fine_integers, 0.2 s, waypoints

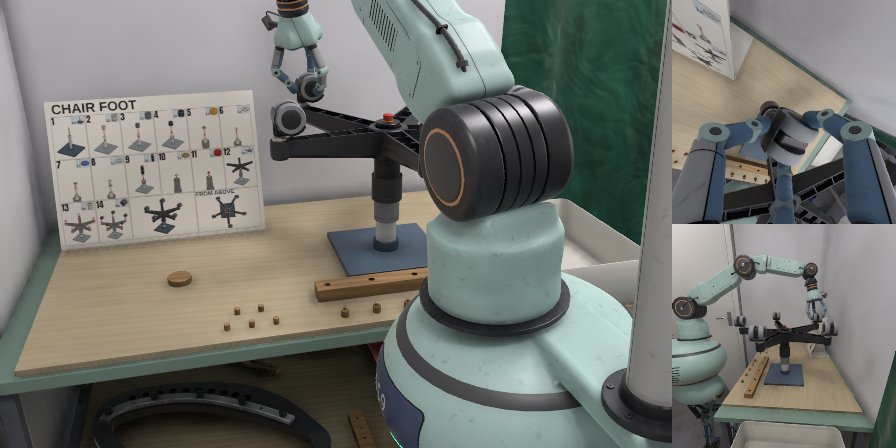R 47 -704 320, -16 -19 -97, -99 2 16, 43, tips 0 -24 145, 29 15 146, -27 16 145. Base. Camera 294 576 581, -21 -89 -40, -97 24 -2
4664,-70392,32014,20360,-20552,320,4309,0,-2438,14454,2897,1498,14577,-2714,1628,14541,0,0,0

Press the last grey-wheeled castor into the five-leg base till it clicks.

4557,-70213,31733,20442,-20481,335,2855,0,285,12973,-918,-539,12271,890,-522,12246,-4,-2,0
